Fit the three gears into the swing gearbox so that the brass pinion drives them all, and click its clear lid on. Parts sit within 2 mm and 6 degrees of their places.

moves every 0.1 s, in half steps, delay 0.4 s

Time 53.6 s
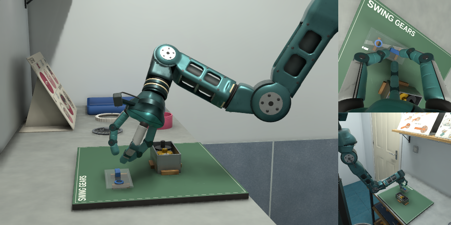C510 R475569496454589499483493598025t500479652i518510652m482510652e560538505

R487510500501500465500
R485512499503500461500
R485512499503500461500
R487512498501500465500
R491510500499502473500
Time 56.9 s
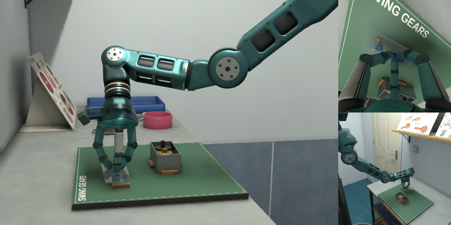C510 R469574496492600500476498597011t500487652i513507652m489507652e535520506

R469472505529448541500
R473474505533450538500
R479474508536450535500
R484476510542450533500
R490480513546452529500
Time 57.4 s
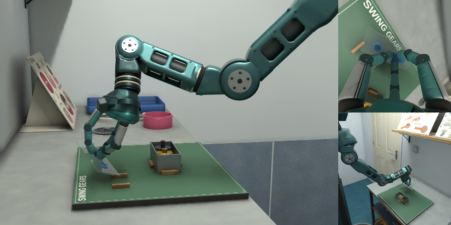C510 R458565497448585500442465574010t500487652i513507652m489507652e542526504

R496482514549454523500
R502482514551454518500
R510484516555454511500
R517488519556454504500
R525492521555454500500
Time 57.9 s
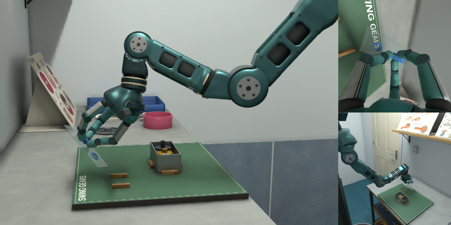C510 R454560499427569499434431531010t500487652i513507652m489507652e546530502

R531496524554454493500
R537498524555454486500
R543500525551454480500
R552504527547454476500
R555506528544452472500
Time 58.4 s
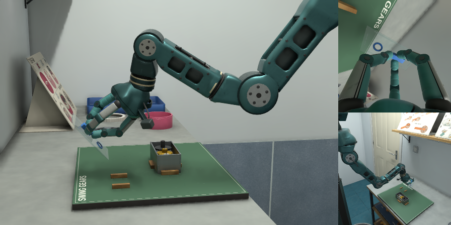C510 R458556505423564498441428463010t500487652i513507652m489507652e552534499

R560510528542450467500
R561510529537450464500
R566514529532450460500
R568516530527448457500
R569516528521450452500
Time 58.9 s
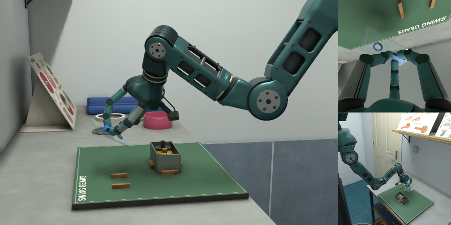C510 R470557511439579498458465416010t500487652i513507652m489507652e557537499

R566516529515452450500
R557514525511458454500
R547512518507466461500
R534508512504476473500
R521506508503486484500
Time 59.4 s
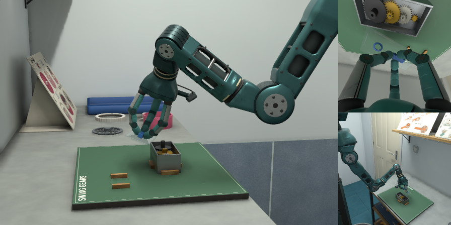C510 R487560518469595499490495401010t500487652i513507652m489507652e560538500

R509504504502494492500
hold
hold
hold
R500506500
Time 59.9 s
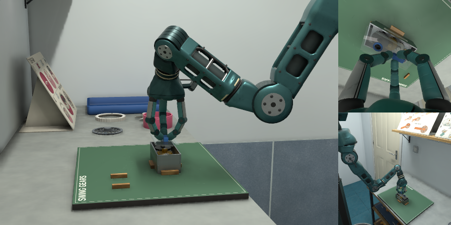C510 R498563523498600500516500401010t500487652i513507652m489507652e560538502

R499514502501498503500
R499516502500498504500m510496495
R499514502499500506500
R502510501499502506500m510496495
R502510501499502506500m510496495
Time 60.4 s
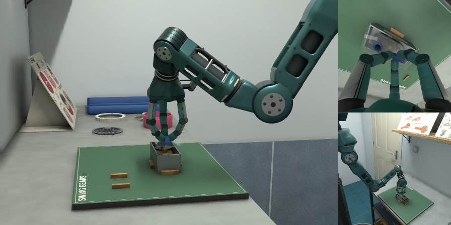C510 R499564523500600500517500401010t500487652i513507652m489507652e560538502

R500508500m510496495
R498506499m510496495
R502504501m510496495
R504502502501498498500t500507496m510496495
R502504501501498494500m510496495
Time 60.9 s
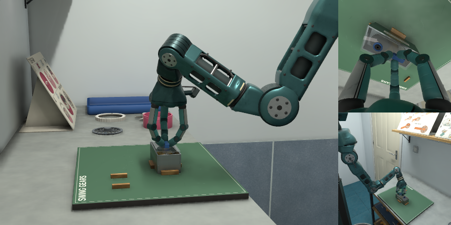C510 R499568523495600500517501401010t500487652i513507652m488507652e563540502

R498506499502498490500m510496495
R498504499502500492500i490495495m510496495
R498504499m510496494
Rm510496495
Rm510496495
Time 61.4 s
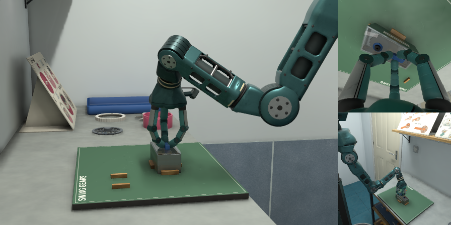C510 R499569523498600501518501402010t500487652i512507652m488507652e562539502

Rm510496495
Rm510496495
Rm510496495
R498508499m510496495
R498514499m510496495
R498518499i490495495m510496495
R498520499m510496495
R498520499m510496495
R499522502
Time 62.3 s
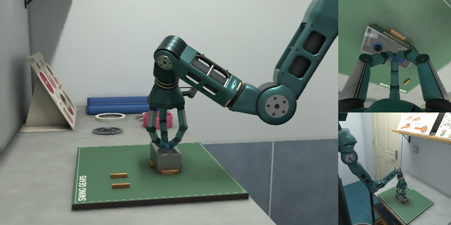C510 R499569523500600501518501402010t500487652i512507652m488507651e561539502

hold
hold
R498512499t500505498i492496497m507496497
R500506500t500502499i497498499m502499499
R500502500t500499500i501500500m499500500
R500498500i501501500m499501500
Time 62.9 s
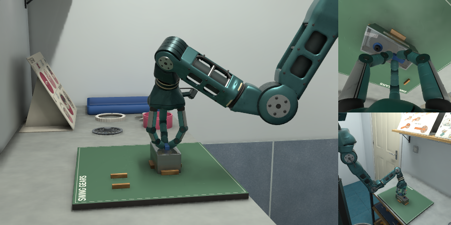C510 R499569523499600501518501402010t500487651i512507651m489507651e562539502

Rt500498500i502501500m498501500
R500496500t500498500i502501500m498501500
R500488500t500494500i505503500m495503500
R500476500t500496500i503501500m497502500
R503462499500500504500t500492501i507504501m493504501
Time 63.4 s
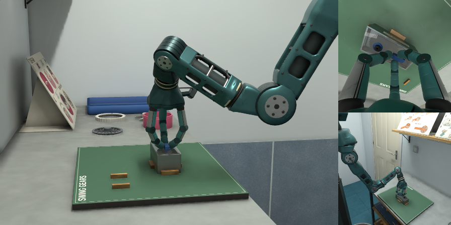C510 R499569523500600501518501402015t500485652i514508652m487508651e561539502

R508454497502500510500t500488501i511506501m489506501
R515454496506500520500t500484501i514508501m486508501
R520460494508500530500t500485500i513507500m487508500
R525462494508500535500
R525460494508500535500
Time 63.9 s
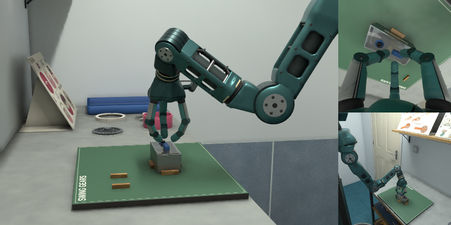C510 R499562523496600501518502402034t500475652i522513652m479512652e561539502

R522464495507500532500
R519470498505500527500
R514478498502500519500
R507486499501500512500
R503496499502500505500
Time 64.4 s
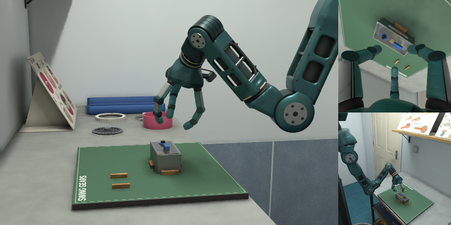C510 R504552522471595508516513402063t500460652i535520652m466520652e571543500

hold
hold
R500500500
hold
hold
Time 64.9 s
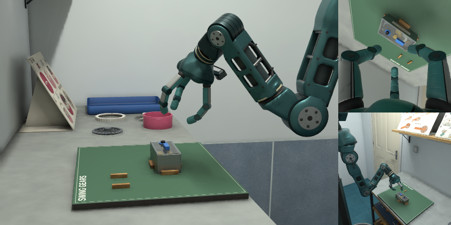C510 R506548522459590510514517403064t500460652i535520652m465520652e579545499

hold
hold
hold
hold
hold
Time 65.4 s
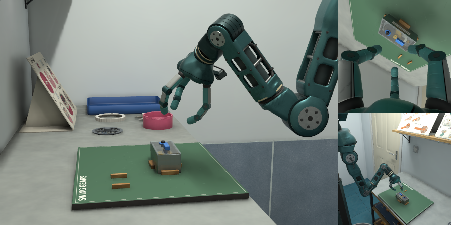C510 R506548522459591510514517403064t500460652i535520652m465520652e579545499

hold
hold
hold
hold
hold
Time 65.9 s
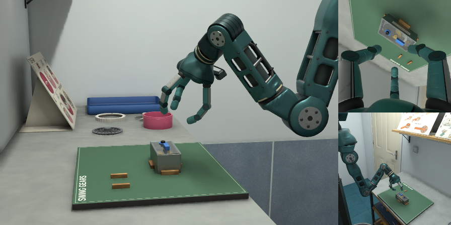C510 R506548522459591510514517403064t500460652i535520652m465520652e579545499

done
